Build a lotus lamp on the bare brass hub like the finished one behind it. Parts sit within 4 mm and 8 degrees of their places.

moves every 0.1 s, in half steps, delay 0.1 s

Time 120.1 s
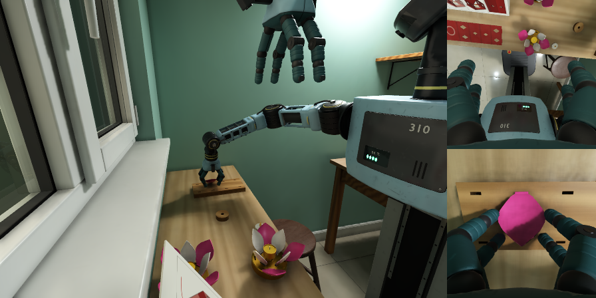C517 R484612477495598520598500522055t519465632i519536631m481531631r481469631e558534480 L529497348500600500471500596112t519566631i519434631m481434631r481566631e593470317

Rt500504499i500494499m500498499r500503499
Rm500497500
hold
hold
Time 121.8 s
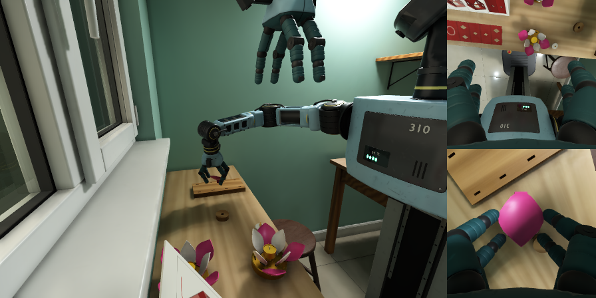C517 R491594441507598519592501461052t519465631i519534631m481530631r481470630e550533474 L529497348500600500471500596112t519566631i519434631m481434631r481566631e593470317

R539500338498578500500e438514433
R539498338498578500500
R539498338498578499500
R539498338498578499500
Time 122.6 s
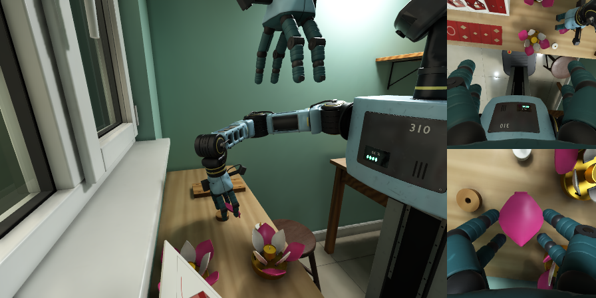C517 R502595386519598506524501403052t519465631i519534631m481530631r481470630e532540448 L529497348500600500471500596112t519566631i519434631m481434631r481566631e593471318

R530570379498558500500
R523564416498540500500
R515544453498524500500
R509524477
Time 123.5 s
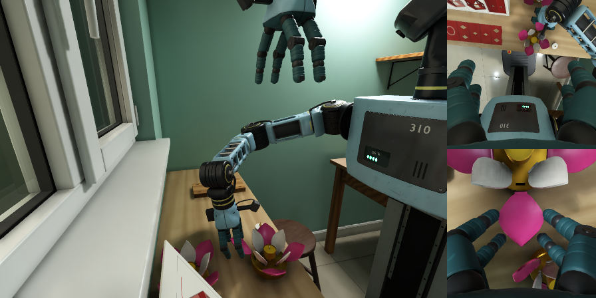C517 R506607368520598499494500400052t519465631i519534631m481530631r481470630e530546436 L529497348500600500471500596112t519566631i519434631m481434631r481566631e593471318

R523502501497500505500
R523504501
R515504501
R508506498
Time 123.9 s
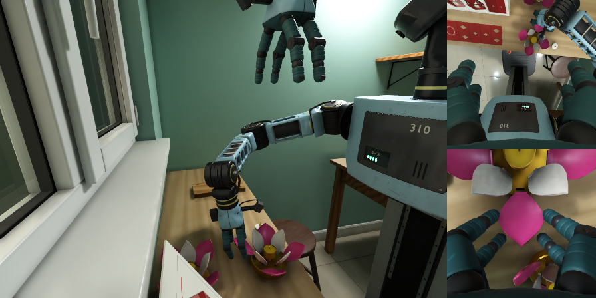C517 R509608368518598498494499400052t519465631i519534631m481530631r481470630e531547439 L529497348500600500471500596112t519566631i519434631m481434631r481566631e593471318

R506510499
R504514499
R504518499
R504516499
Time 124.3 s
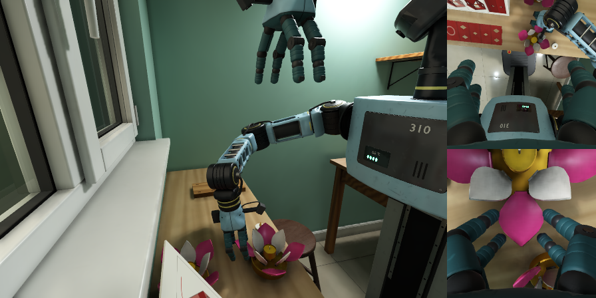C517 R509610368518598498494499400052t519465631i519534631m481530631r481470630e531548438 L529497348500600500471500596112t519566631i519434631m481434631r481566631e593471318

R504512499
hold
R502504500
hold
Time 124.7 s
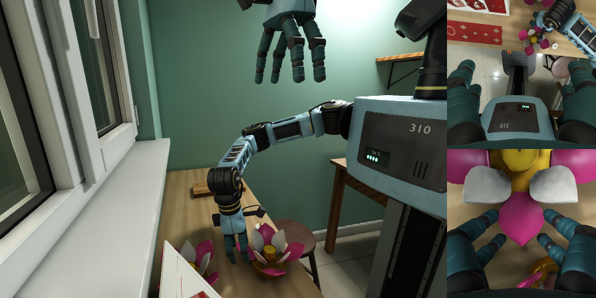C517 R510612368518598498494499400054t519465631i519535631m481530631r481470630e531548438 L529497348500600500471500596112t519566631i519434631m481434631r481566631e593471318

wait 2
Rt500501500i500497500
Rt500501500i500499500
Rt500498500i500502500m500502500r500498500
Rt500496500i500504500m500505500r500495500
Rt500491500i500509500m500513500r500488500
Rt500493500i500507500
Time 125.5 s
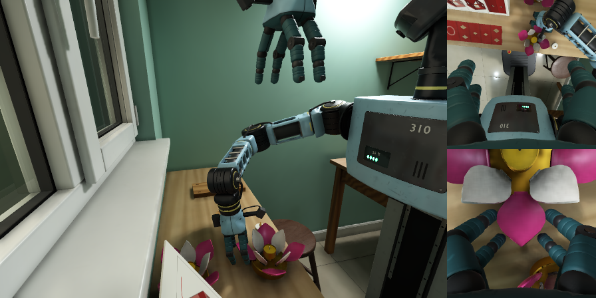C517 R510612368518598498494499400058t519462631i519537631m481531631r481469630e531548438 L529497348500600500471500596112t519566631i519434631m481434631r481566631e593471318

Rt500497500i500504500r500491501
hold
R502496500
R502494500
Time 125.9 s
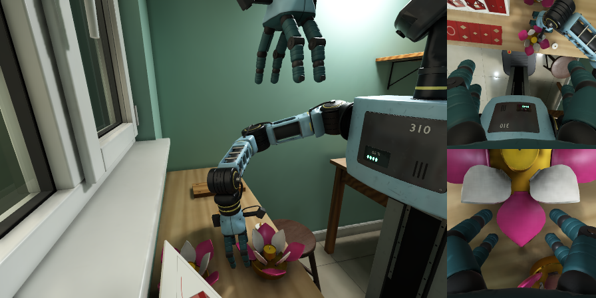C517 R510612368518598498494499400070t519457631i519543631m481542631r481457631e531548438 L529497348500600500471500596112t519566631i519434631m481434631r481566631e593471318

R502472500
R501438498
R501402504500500502500
R500376516501498504500e492444518
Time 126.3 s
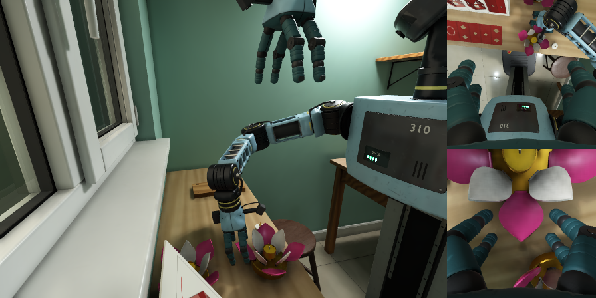C517 R509608368518598498494499400070t519457631i519543631m481543631r481457631e531547439 L529497348500600500471500596112t519566631i519434631m481434631r481566631e593471318

R496372544502494508500
R489386581501490514500
R483418609503488520500
R481454624503486522500
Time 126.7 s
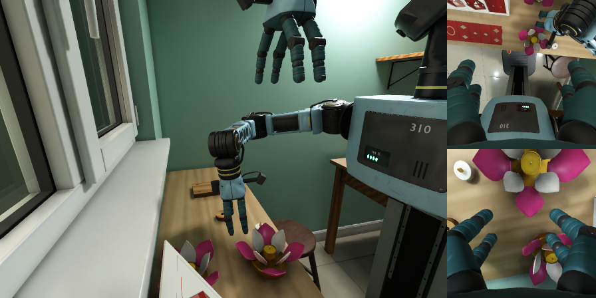C517 R508587375513599498497499400070t519457631i519543631m481543631r481457631e531537446 L529497347500600500471500596112t519566631i519434631m481434631r481566631e593470318

R483480609502488518500
R488494577501492514500
R496500542502494508500
hold
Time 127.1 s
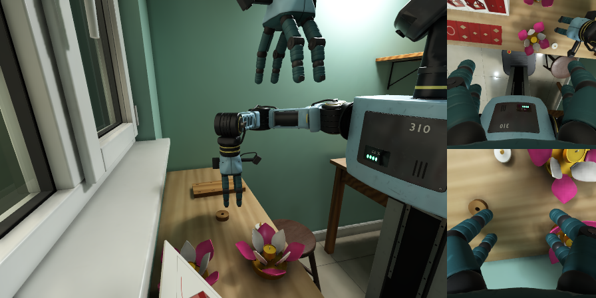C517 R505581394501600499504499400070t519457631i519543631m481543631r481457631e539534461 L529497348500600500471500596112t519566631i519434631m481434631r481566631e593470318

hold
hold
hold
R502498500
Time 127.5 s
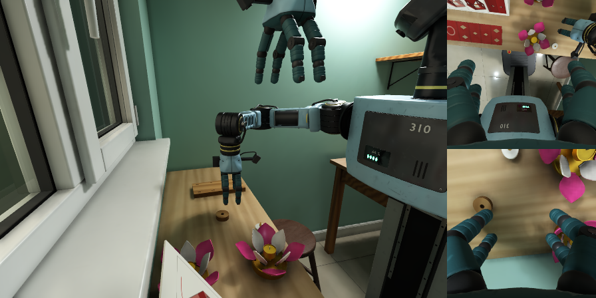C517 R505582396500600500506500400070t519457631i519543631m481543631r481457631e540534463 L529497348500600500471500596112t519566631i519434631m481434631r481566631e593470317

R502498500
hold
hold
hold
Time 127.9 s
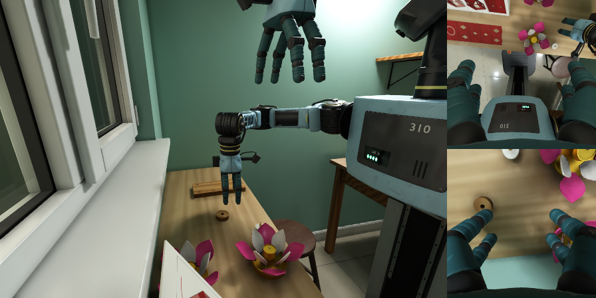C517 R505582396500600500506500400070t519457631i519543631m481543631r481457631e540534463 L529497348500600500471500596112t519566631i519434631m481434631r481566631e593470318

hold
hold
hold
hold
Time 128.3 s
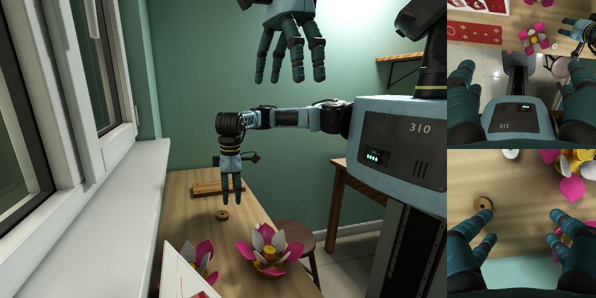C517 R505582396500600500506500400070t519457631i519543631m481543631r481457631e540534463 L529497348500600500471500596112t519566631i519434631m481434631r481566631e593470318

done
